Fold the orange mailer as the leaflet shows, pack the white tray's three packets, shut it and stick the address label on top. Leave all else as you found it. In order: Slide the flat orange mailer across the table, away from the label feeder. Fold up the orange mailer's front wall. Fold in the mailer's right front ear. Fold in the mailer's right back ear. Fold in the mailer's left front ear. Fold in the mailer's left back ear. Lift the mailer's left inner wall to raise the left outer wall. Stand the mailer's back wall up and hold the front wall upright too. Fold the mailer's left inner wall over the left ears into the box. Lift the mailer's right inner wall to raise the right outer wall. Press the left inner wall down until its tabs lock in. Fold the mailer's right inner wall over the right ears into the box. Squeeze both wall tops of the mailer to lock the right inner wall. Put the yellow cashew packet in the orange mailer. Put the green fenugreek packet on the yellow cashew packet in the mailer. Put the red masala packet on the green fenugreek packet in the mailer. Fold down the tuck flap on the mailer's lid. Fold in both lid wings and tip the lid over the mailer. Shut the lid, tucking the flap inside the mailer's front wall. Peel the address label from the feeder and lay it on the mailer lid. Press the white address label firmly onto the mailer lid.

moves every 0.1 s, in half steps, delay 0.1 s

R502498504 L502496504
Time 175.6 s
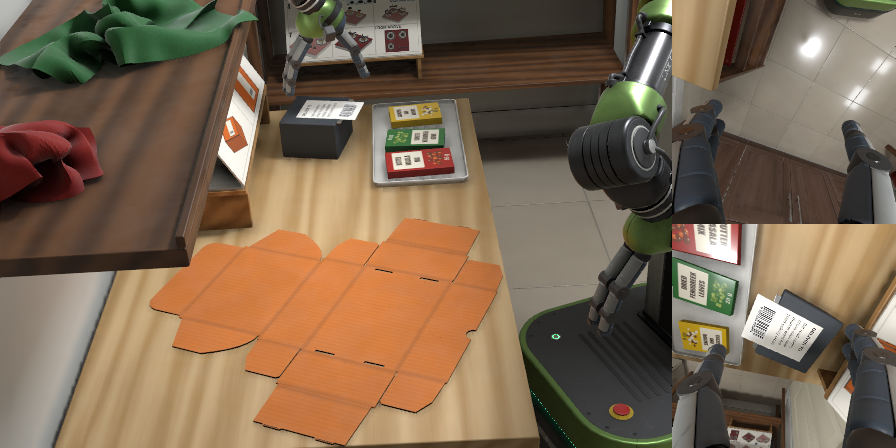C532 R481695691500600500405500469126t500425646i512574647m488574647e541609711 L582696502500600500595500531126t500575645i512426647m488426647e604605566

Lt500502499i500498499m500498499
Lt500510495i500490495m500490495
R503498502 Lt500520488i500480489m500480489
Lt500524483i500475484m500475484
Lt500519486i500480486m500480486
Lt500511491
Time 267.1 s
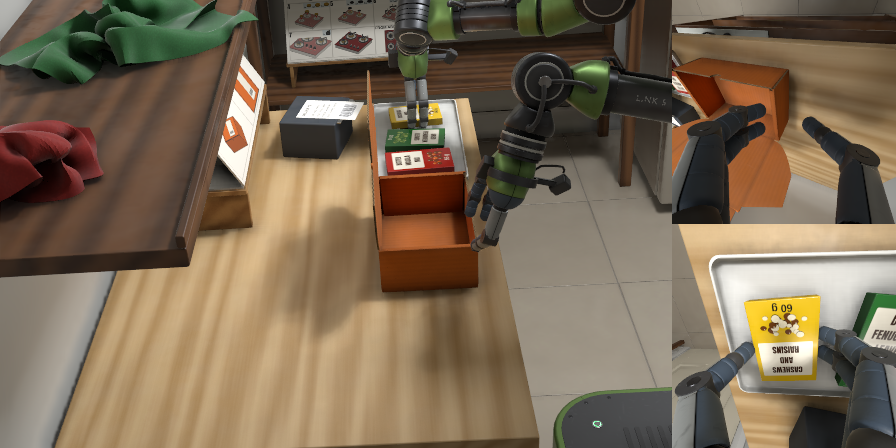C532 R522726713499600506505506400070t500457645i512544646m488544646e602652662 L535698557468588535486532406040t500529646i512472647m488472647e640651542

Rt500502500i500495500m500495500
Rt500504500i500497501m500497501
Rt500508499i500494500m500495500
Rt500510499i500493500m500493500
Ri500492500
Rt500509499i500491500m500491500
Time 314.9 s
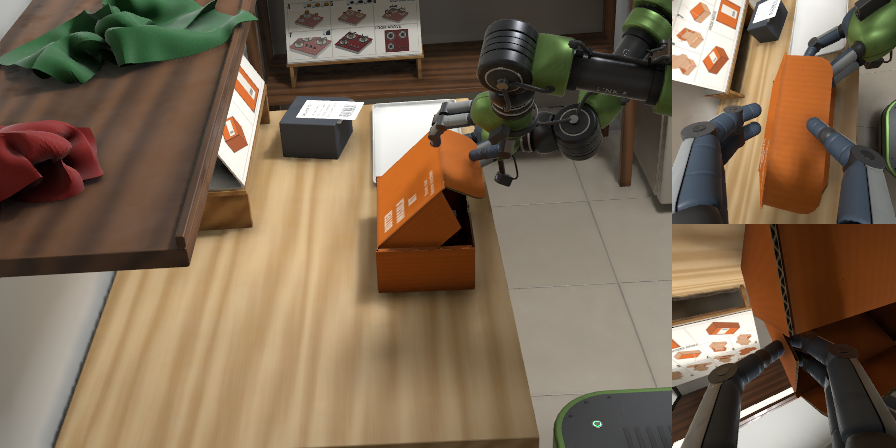C532 R525705622407508464536491407000t500492643i512507644m488509645e633642667 L531685594450565557581559504050t500534645i512467646m488467646e629643542

Rt500497500i500502500m500503500
Rt500497500i500503499m500503500 L498502499
Rt500497500i500503499m500503500
hold
Rt500498501i500503501m500502500
R500500500t500491502i500509502m500508501
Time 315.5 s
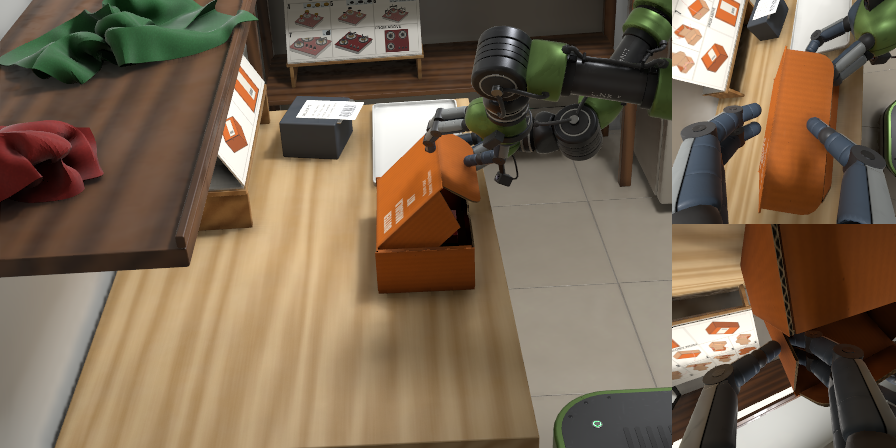C532 R525705622407507464536491407008t500487643i512511644m488513646e633642667 L530686594450565556581559504050t500534645i512467646m488467646e628643543

R503504499t500491502i500509503m500508501
R521504501t500492502i500508502
R552502503t500496501
R575500507m500502500
R586496512t500499500
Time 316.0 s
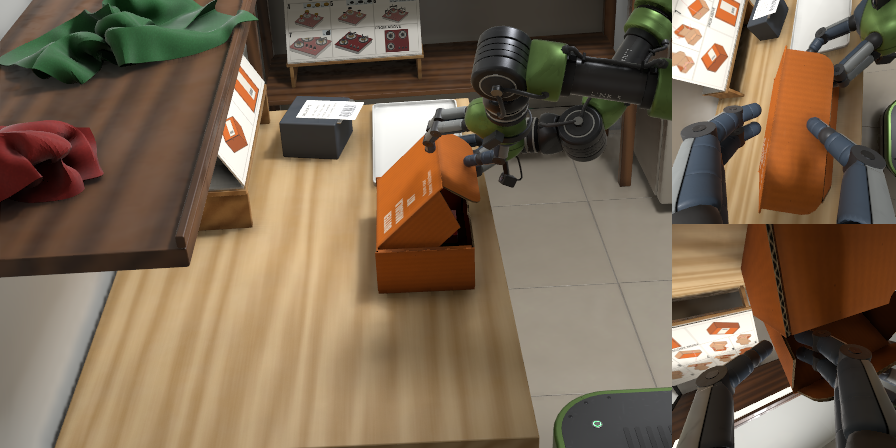C532 R530706622407508464536491407026t500478646i512521646m488521647e634641671 L530686593450565556581559504050t500534645i512467646m488467646e628643543

R582494538i500501500
R571490573t500501500i500499500m500499500
R536482589507516488500t500503499i500498499m500498499
R493472582517542468500t500512496i500491497m500491497
R455470559520558447500t500505500i500496500m500495500
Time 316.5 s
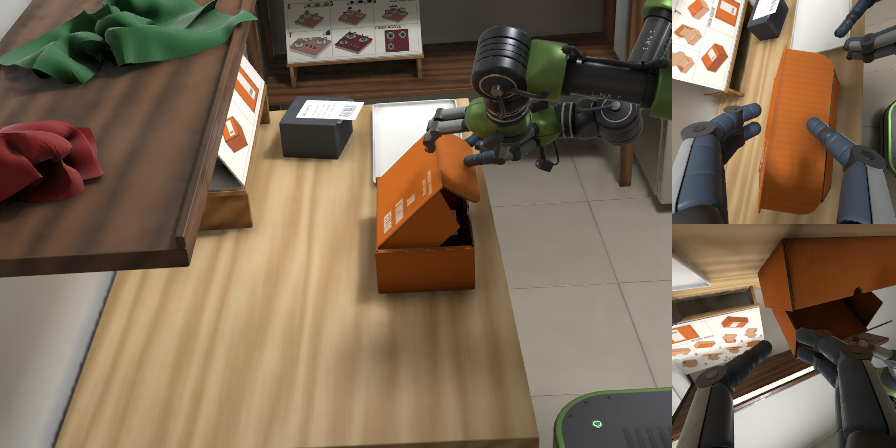C532 R544704635406512469530492405024t500479645i512520646m488521646e643636683 L530686594450566556581559504050t500534645i512467646m488467646e628643543

R433474542520562431500t500503501
R418482528513556419500t500500502i500499502m500499502
R405486515501544412500t500499500i500500501m500501500
R396490506486530410500t500509497i500493498m500493498
R392494498473516409500t500501500i500499500m500499500
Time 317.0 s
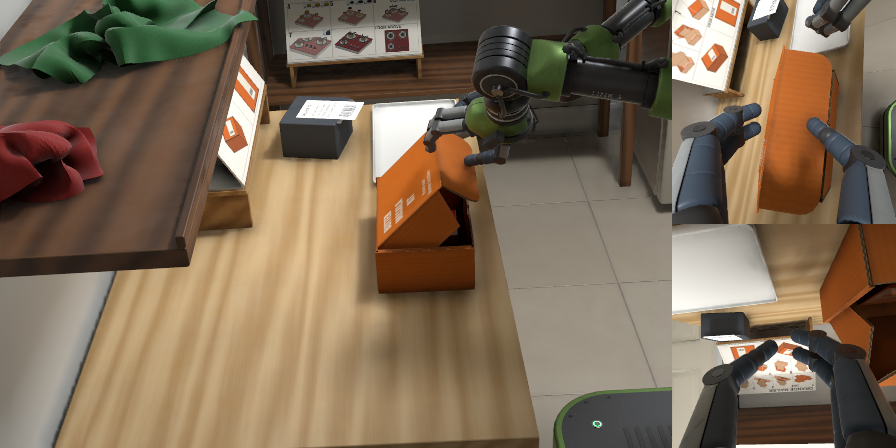C532 R528700644424564509487499401014t500484645i512516647m488516646e634642665 L530686593450565556581559504050t500534645i512467646m488467646e628643543

R391498491460498415500t500506498i500495498m500495499
R393500485447482424500t500510496i500492497m500492497
R399506477440468436500t500497501i500500501m500500501
R405510469437462446500i500503502
R415518452443464459500 Lt500500501
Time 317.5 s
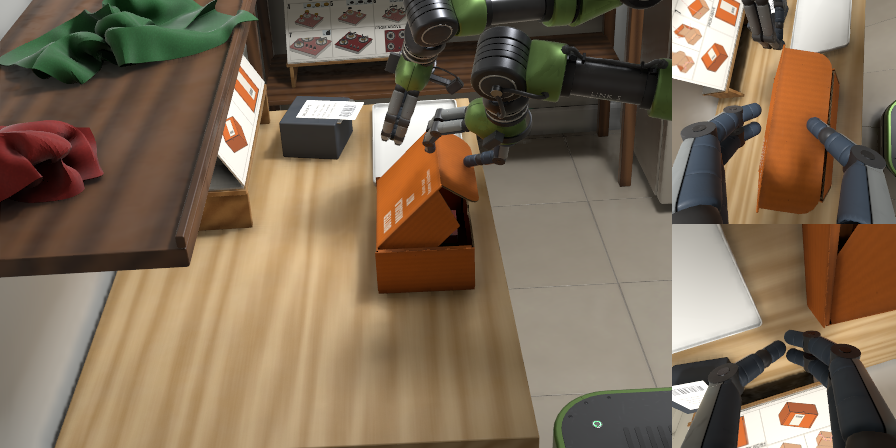C532 R505702639475594477488473404001t500491643i512510645m488510645e598641652 L530686593450566556581559504050t500534645i512467646m488467646e628643543

R426524433455472471500
R443534412471482483500
R457542397
R476544392
R493540398500500500500 Lt500500499
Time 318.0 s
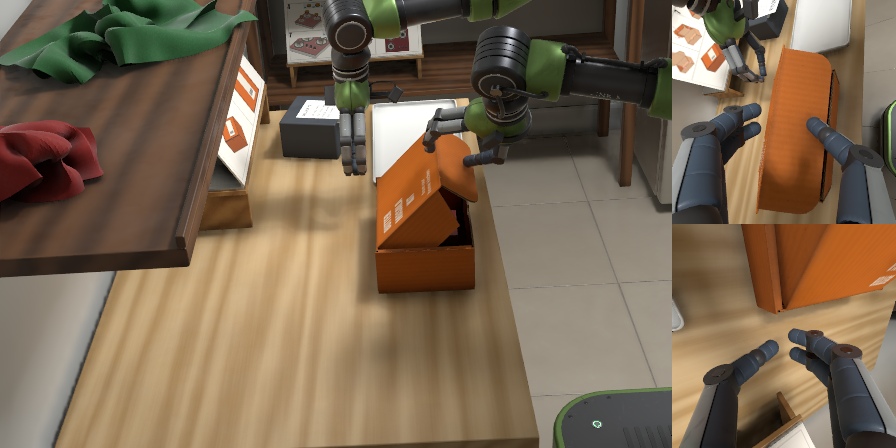C532 R491709621498587450497450413011t500485645i512513647m488513647e573631647 L530686594450566556581559504050t500534646i512467646m488467646e628643543

R509532407500500500500
R520526419
R521518441
R517510468
hold
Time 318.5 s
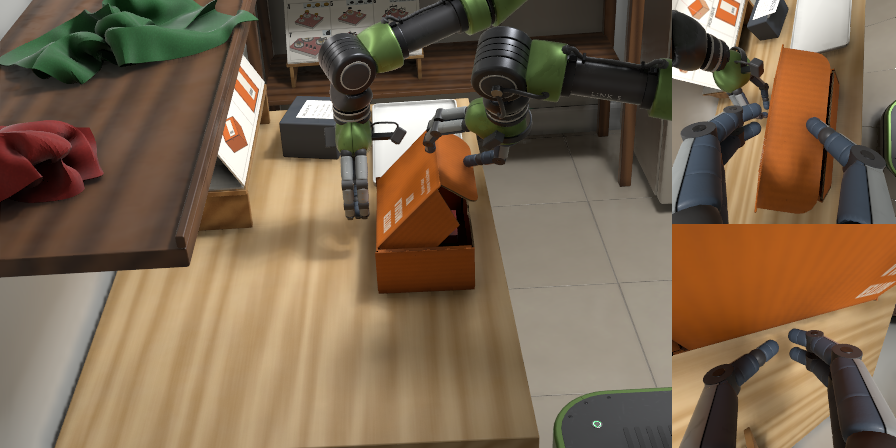C532 R493716603498587450497450413011t500485645i512513647m488513647e571628640 L530686593450565556581559504050t500534645i512467646m488467646e628643543

hold
hold
hold
L502500501497498501500
L501506503481486508500
L498514503466474514500
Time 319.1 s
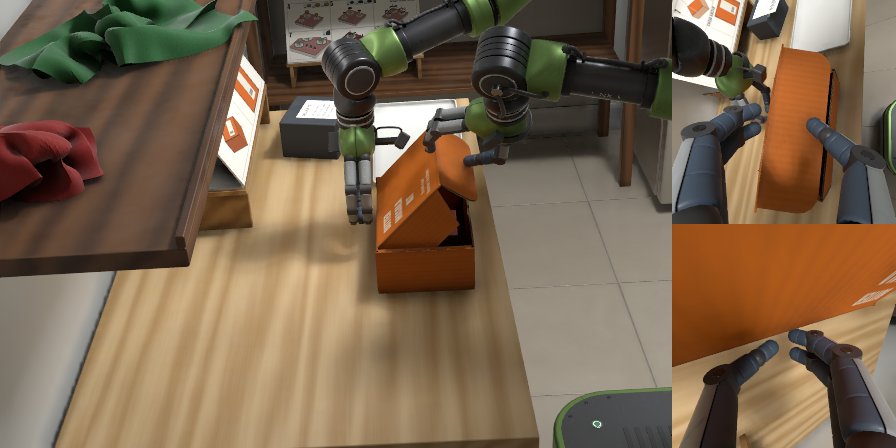C532 R493716602498587450497450414011t500485645i512513647m488513647e571628640 L530687593448567553580560504050t500534645i512467646m488467646e629643542

L491522504463474511500
L484530504474480501500t500501501
L477540503487488487500
L480546502493494480500
L486534501499498483500
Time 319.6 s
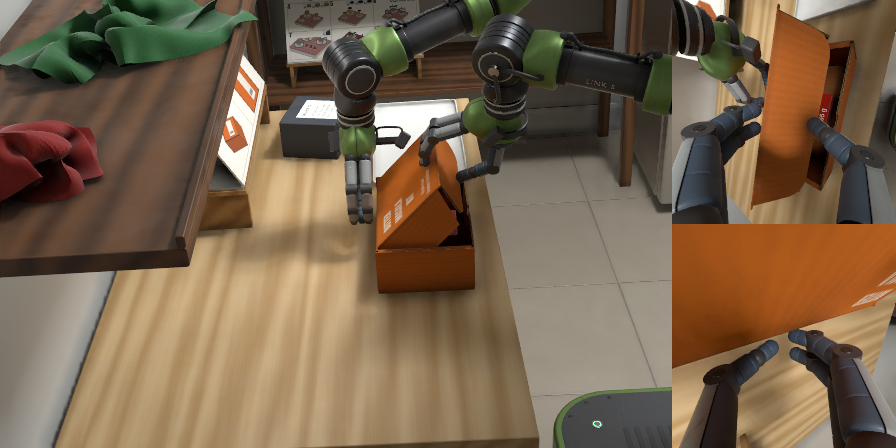C532 R493716602498587450497450414011t500485645i512513647m488513647e571628640 L526694593443576532581559503051t500535646i512467646m488466646e623643543

hold
Lm500502500
hold
Lm500503500
Lt500499499
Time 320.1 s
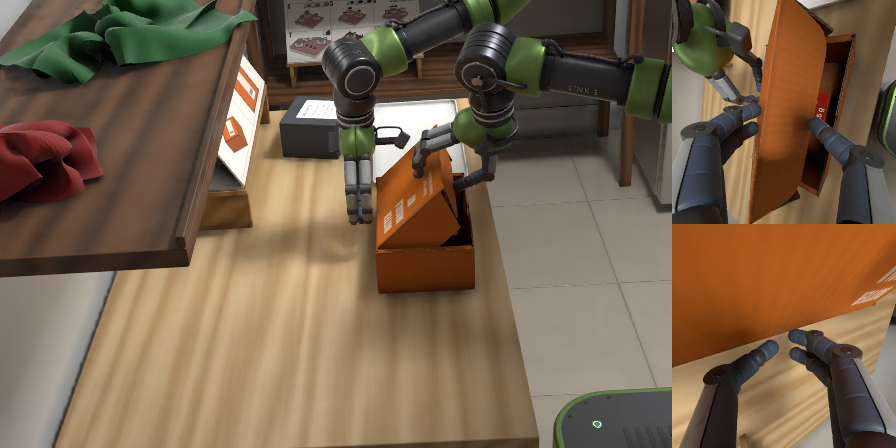C532 R493716602498587450497450414011t500485645i512513647m488513647e571628640 L525696593447578532583555504052t500535646i512467646m488465647e621643544

Lm500504500
L503508499
L506518501499502497500m500505500
L509526501
L509528501500500496500i500501500m500503500
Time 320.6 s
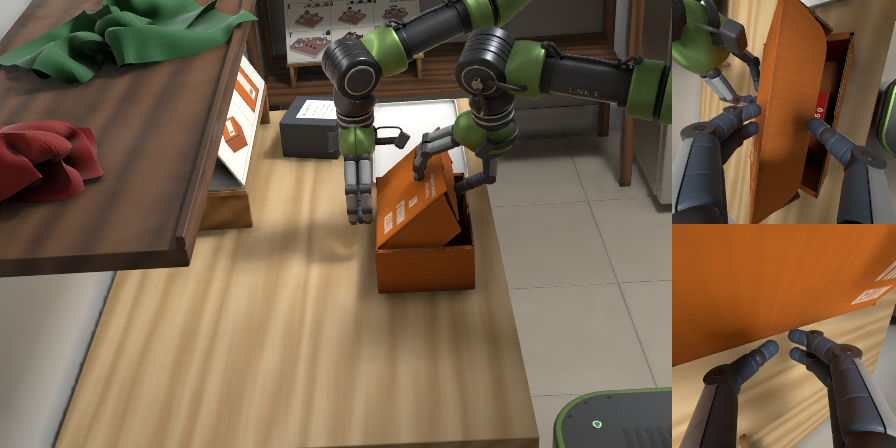C532 R493716602498587450497450414011t500485645i512513647m488513647e571628640 L526699594448579532584555503052t500535645i512467646m488465647e621643544

L512528500502500489500t500495499i500503499m500505499
L512526500501500479500t500491499i500506499m500507499
L514524499500500472500t500490499i500507499m500509499
L514520499501500470500t500497500i500502500m500505500
L519520500501500475500m500504500
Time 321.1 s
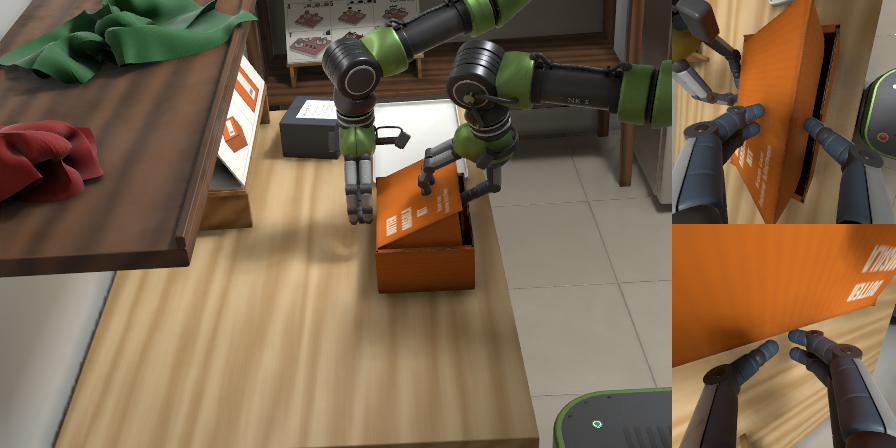C532 R493716602498587450497450414011t500485645i512513647m488513647e571628640 L529704593459585532591542503044t500530645i512472646m488466646e616643545

L520520498m500504500
L519524500t500501500i500498501m500504500
L517528499500500500500i500497500m500504499
L512530500t500502500
L510530499t500503501i500497501m500505500
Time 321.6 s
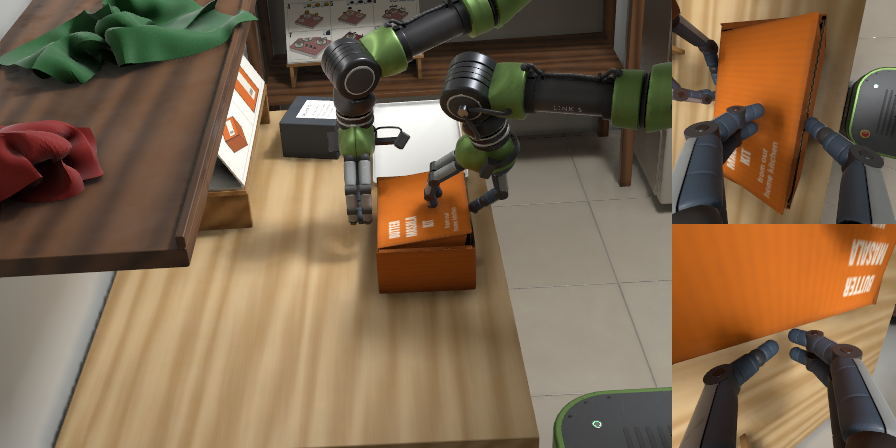C532 R493716602498587450497450414011t500485645i512513647m488513647e571628640 L531709593463587532593538503049t500532645i512470646m488463647e616643545

L507524500i500497501m500506500
L504514500m500507500
hold
Lm500508500
Lm500509500
Rt500499500i500501500m500502500 Lm500510499
R495488520499502502500t500495500i500505500m500505500 L507488497m500510499
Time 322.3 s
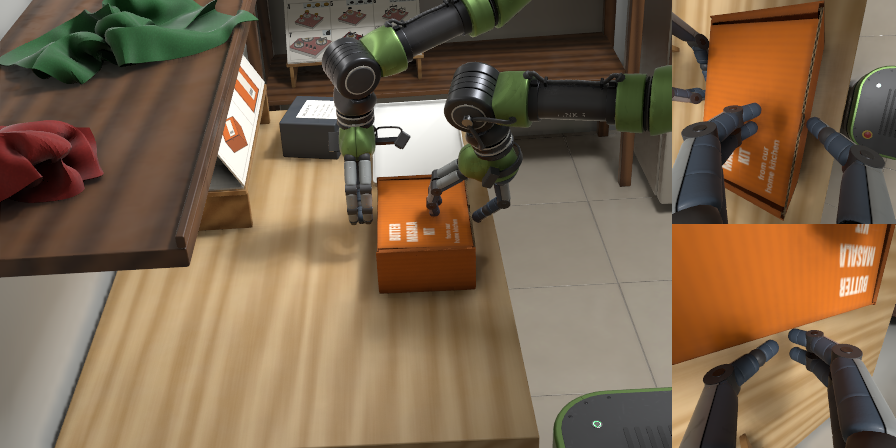C532 R493716602498587450497450414011t500485645i512513647m488513647e571628640 L532712593463587532592538504052t500534646i512467647m488463647e616643545

R487470553498506503500t500498500i500502500m500502500 L510464492t500499500i500501500m500508499
R489456584494522510500t500495500i500506500m500505500 L503438476t500495500i500505500m500507500
R501454600488544521500i500504500m500504500 L491426457t500495499i500504499m500501500
R518458606482564531500 L477424437501498505500t500488497i500510498m500506499
R527460607478574536500 L467426422503496514500t500494500i500506500m500505500
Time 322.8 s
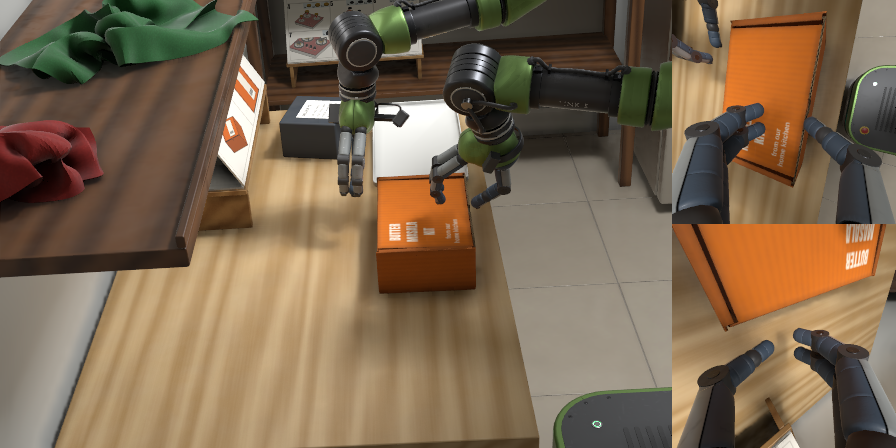C532 R491708619477582447483443419023t500480645i512519647m488519647e585637649 L530700586463587533592538504039t500528645i512472646m488473646e618643545

R530466609477578538500 L467444431504510521500i500509500
R533472613477578538500 L472470460500538523500t500497501i500504501m500504501
R534484618476578537500 L478494487496560523500t500493500i500507500m500507500
R538492623476578537500 L481504500491572523500t500492498i500505499m500506499
R542500625473576537500 L480506502490576520500t500497500i500503500m500503500
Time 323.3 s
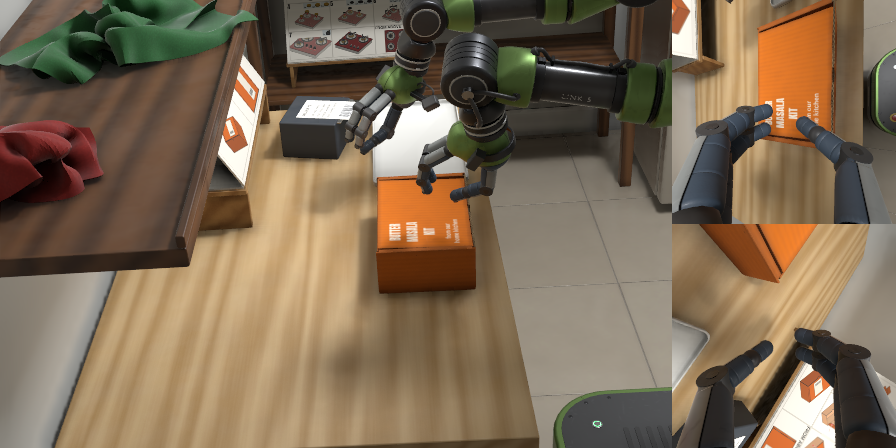C532 R497703645429560463462423449024t500479645i512520647m488520647e615643656 L524693578461580544582552478021t500519645i512481646m488481646e617643545

R544504626473574537500 L477502503491578515500t500496500i500504500m500504500
R544508626474574536500 L476502502490578513500
R542514625476574537500 L476500502490578513500i500504500m500504500
R535530621476574537500 L474500501490578513500t500494498i500505499m500505499
R531550616473572537500 L474500501491578515500t500485494i500512496m500512496
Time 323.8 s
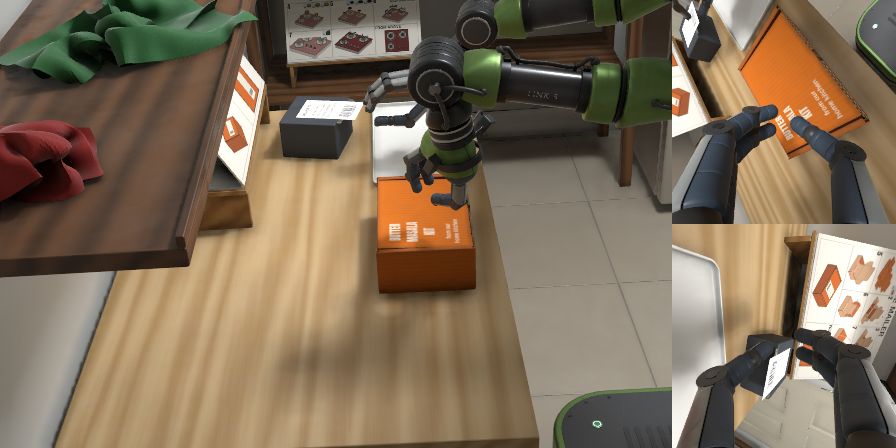C532 R504705675405532503468406488024t500479645i512520647m488520647e631643653 L519694579483581556548557433012t500515645i512486646m488486646e605643547

R522550588479556532500 L474500501491578515500t500497499i500503499m500503499
R513532548487532518500 L476502502492578516500t500494498i500506498m500506498
L477500500492576516500t500508504i500494502m500495502
R503502502 L478500498492576516500m500495502
L483500497495560513500
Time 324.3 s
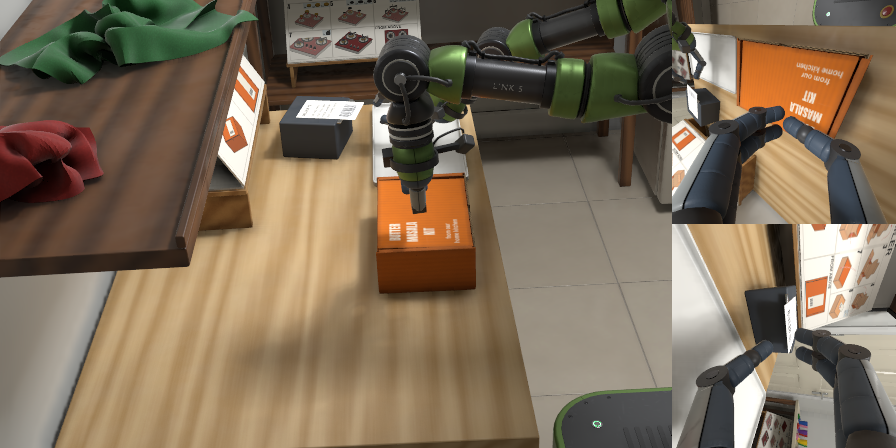C532 R507711687405521524480402505024t500479645i512520647m488520647e630643652 L513694579507584554495555416005t500511644i512489645m488489645e596641549

L492500498498534508500
Li500499501
L502498501499502502500
hold
hold
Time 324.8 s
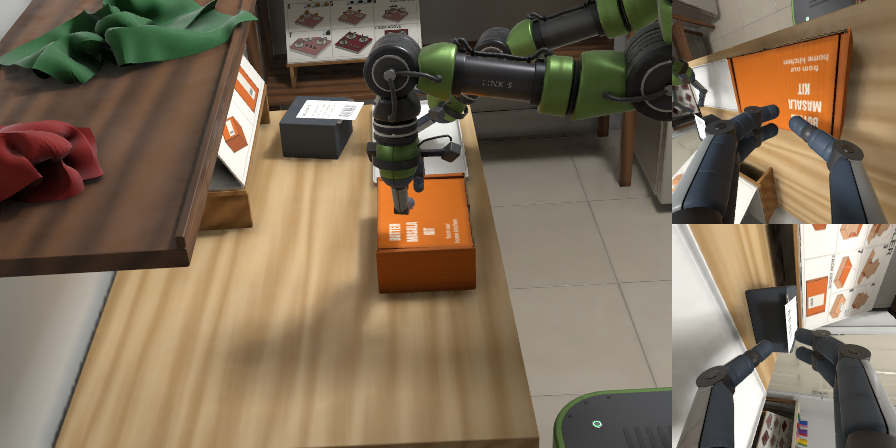C532 R507711687405521524480402505024t500479645i512520647m488520647e630643652 L512695579512585551480553418011t500514645i512486647m488487646e594640549

R487500502
R468504507500502500500
R453506509
R450506510 L501500498
R453504509
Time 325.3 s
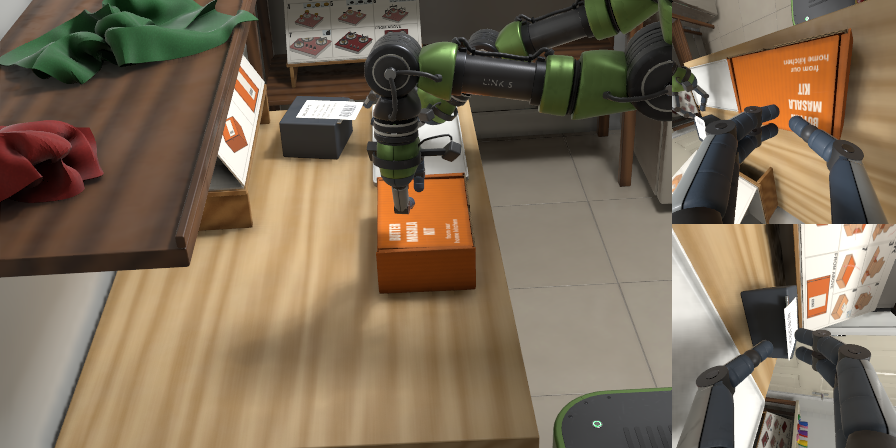C532 R500712688405521525480402505024t500479645i512520647m488520647e623643654 L512695579512585551480553417011t500514645i512486647m488487646e594640549

R459500510
R470498508
hold
hold
Ri500499500m500499500
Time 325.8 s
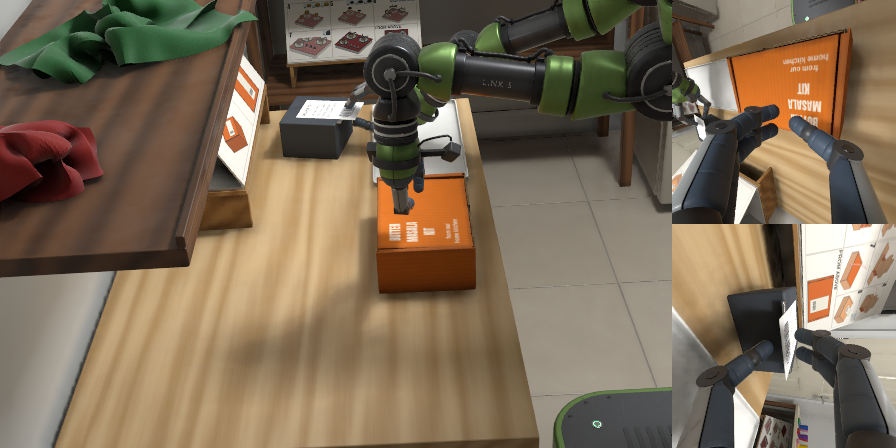C532 R494712689405521525480402505024t500479645i512520647m488520647e617643656 L512695578512585551480553417011t500514645i512486647m488487646e594640549

Rt500501500
Rt500504499i500496499m500496499
Rt500503500i500496500m500496500
Rt500503499i500497499m500497499
Rt500507498i500494498m500494498
R502498501t500501500i500499500m500499500
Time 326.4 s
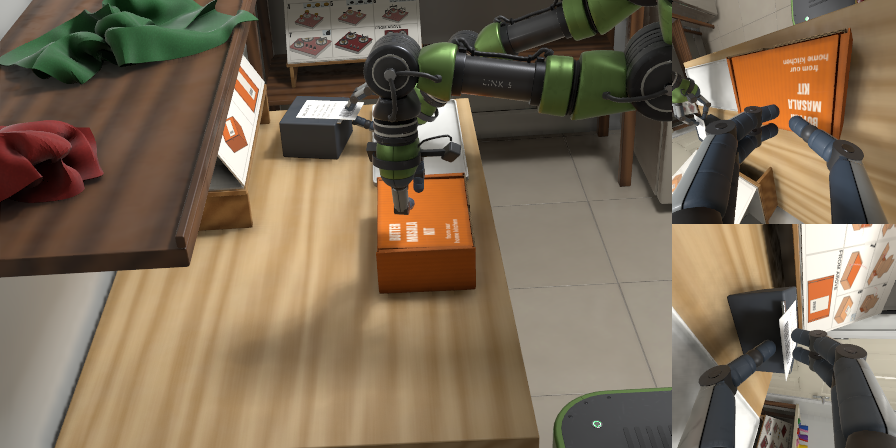C532 R494712689405521525480402505015t500484644i512515646m488515646e617643656 L512695578512585551480553417011t500514645i512486647m488487646e594640549

Rt500504499i500496499m500496499
Rt500496501i500503501m500503501
Rt500502500i500498500m500498500
Rt500501502i500498501m500498501
hold
Rt500503501i500497501m500497501
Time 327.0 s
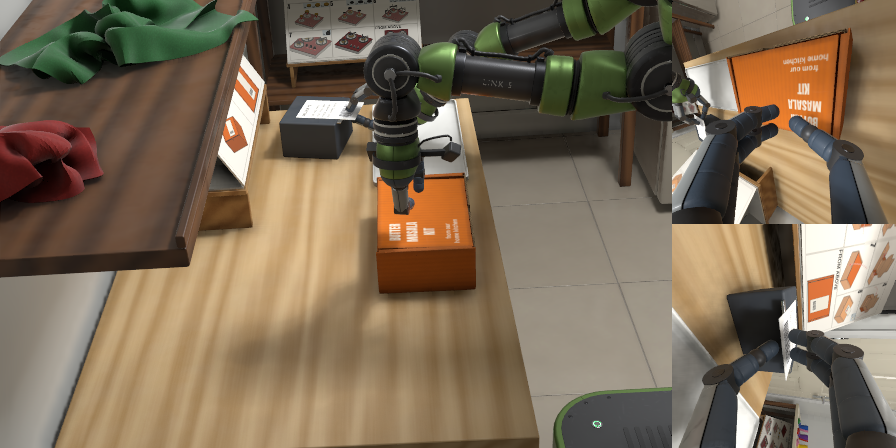C532 R494712690405521525480402505009t500486645i512512646m488512646e617643656 L512695578512585551480553417011t500514645i512486647m488487646e594640549

Rt500503499i500497499m500497499
Rt500508497i500493498m500493498
Rt500501500i500499500m500499500
Rt500503501i500497501m500497501
Rt500497501i500502501m500502501
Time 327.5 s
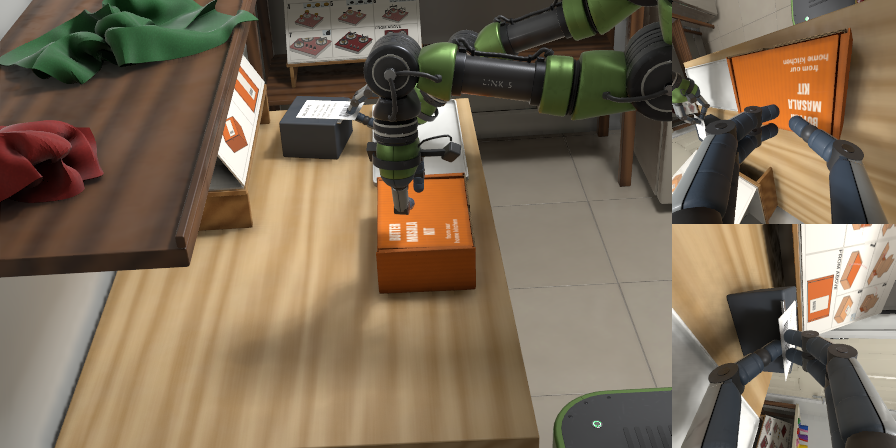C532 R494712689405521525480402505002t500490645i512509647m488509647e617643656 L512695578512585551480553417011t500514645i512486647m488487646e594640549

Rt500503499i500498499m500498499
Rt500507496i500494497m500494497
Rt500511495i500491496m500491496
hold
R505492499i500492497m500491497
R511482497
R519464495i500492497
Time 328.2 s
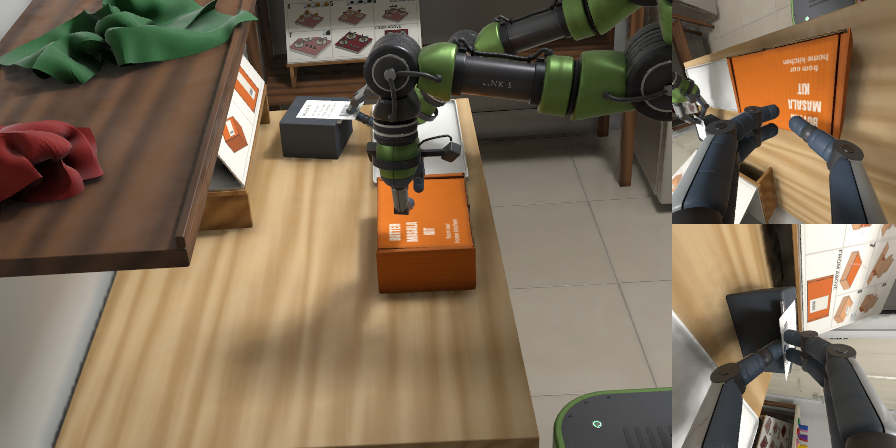C532 R494711690405521525480402505000t500493644i512507646m488507646e618643656 L512695578512585551480553417011t500514645i512486647m488487646e594640549

R528448491t500509496i500492497
R534430490
R537422489i500491496
R528436491
R516462496t500507497i500492497m500493497
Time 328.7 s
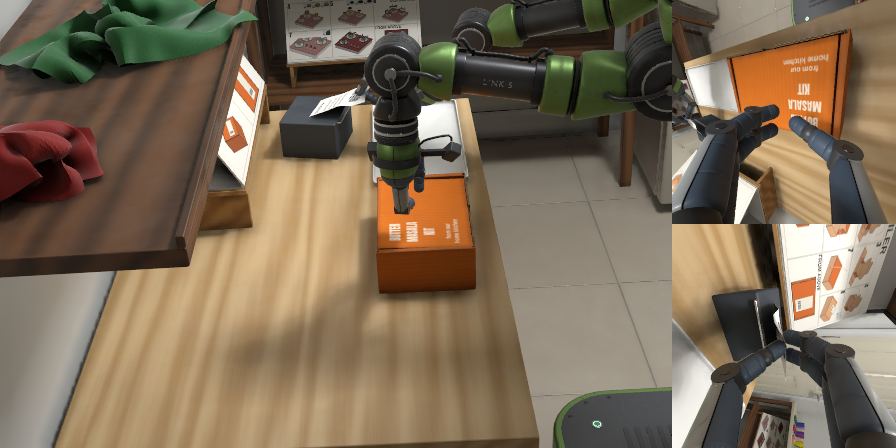C532 R500699688405521525479402505000t500494643i512507646m488506646e629643653 L512695578512585551480553417011t500514645i512486647m488487646e594640549

Rt500508496i500491496m500492496
Rt500504499i500494498m500495498
hold
hold
R516496473t500505498
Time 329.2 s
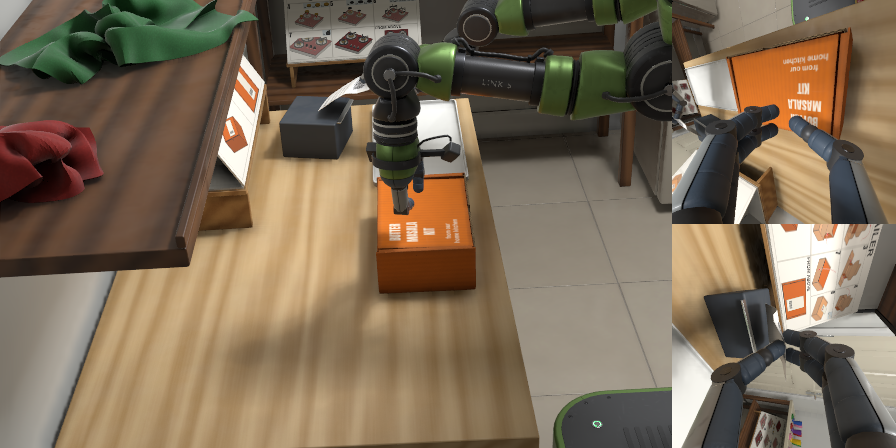C532 R501696688405521525480402505000t500493644i512507646m488506646e631643652 L512695578512585551480553417011t500514645i512486647m488487646e594640549

R538494429
R555492393
R561490378
R558488376501498503500t500506497i500493497m500494497
R550490376501496503500t500507496i500492496
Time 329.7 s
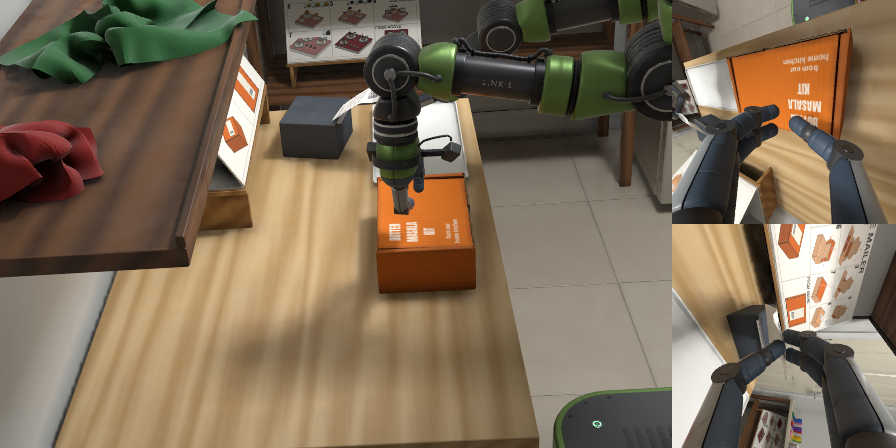C532 R510695669406521525479402505000t500493644i512507646m488506646e643640656 L512695578512585551480553417011t500514645i512486647m488487646e594640549

R541494377501492503500t500509496i500491496m500492496
R532496380500490500500
R527496381500488500500
R525496380500486500500
R523498379500486500500
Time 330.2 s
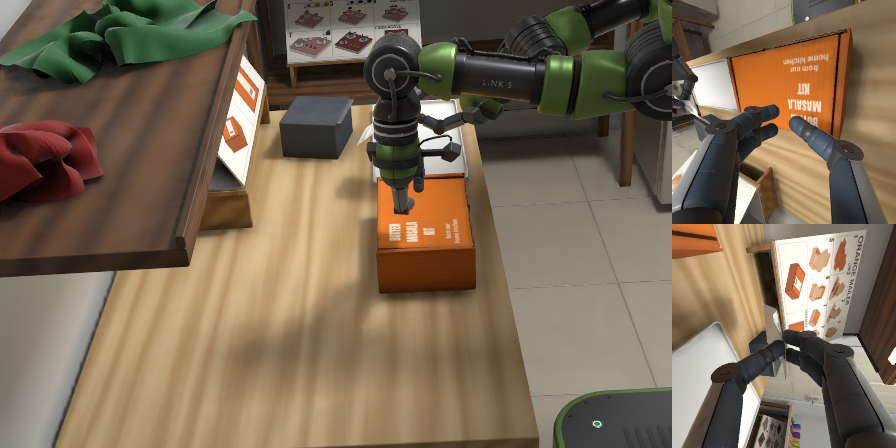C532 R519694642404521519480402503000t500494644i512506646m488506646e643640668 L512695578512585551480553417011t500514645i512486647m488487646e594640549

R523498379500486500500
R522498381500486500500
R522498381500486500500
R522498381500486500500
R523498379498486499500t500507497i500492496m500493497
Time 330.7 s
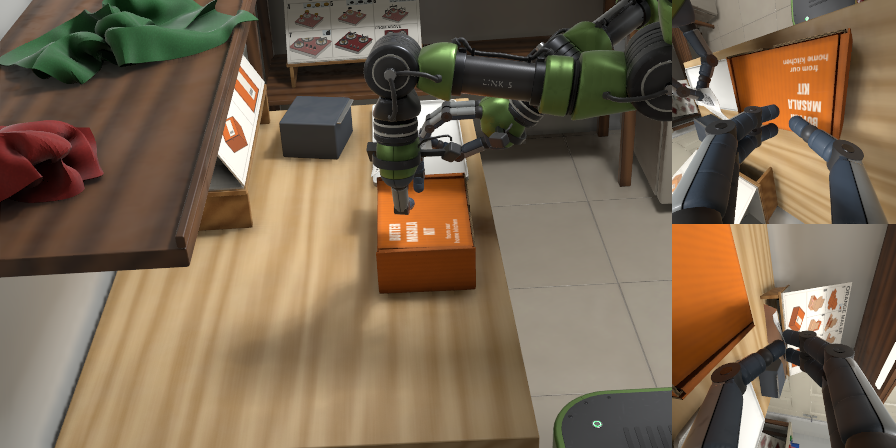C532 R524693615403520510480402501000t500494644i512506646m488506646e631642669 L512695578512585551480553417011t500514645i512486647m488487646e594640549

R517498405t500505498i500494497m500495498
R511498446500494500500t500506498i500493497m500494498
Rt500507497i500492496m500493497
Rt500505498i500494497m500495498
hold
